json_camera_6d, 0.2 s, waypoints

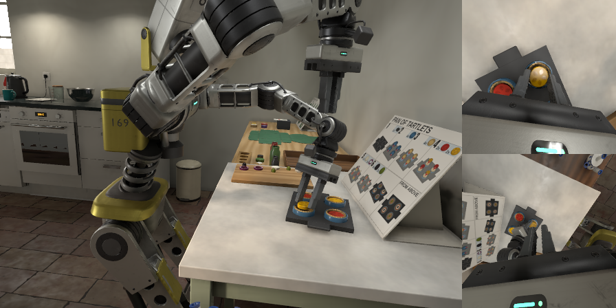R 205 -99 618, -5 97 25, -90 7 -44, 12. L 206 130 805, -33 94 5, -57 -23 79, 36. Base. Camera 362, 5 -97 -25
{"right": {"position": [0.205, -0.099, 0.618], "rotation": [0.439, 0.244, -0.865, -0.897, 0.070, -0.436], "gripper": 0.012}, "left": {"position": [0.206, 0.130, 0.805], "rotation": [-0.757, -0.233, -0.610, -0.565, -0.235, 0.791], "gripper": 0.036}, "base": [0.000, 0.000, 0.000]}

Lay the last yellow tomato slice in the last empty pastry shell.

{"right": {"position": [0.205, -0.099, 0.618], "rotation": [0.440, 0.244, -0.865, -0.897, 0.070, -0.436], "gripper": 0.012}, "left": {"position": [0.206, 0.131, 0.805], "rotation": [-0.757, -0.233, -0.610, -0.565, -0.234, 0.791], "gripper": 0.035}, "base": [0.000, 0.000, 0.000]}
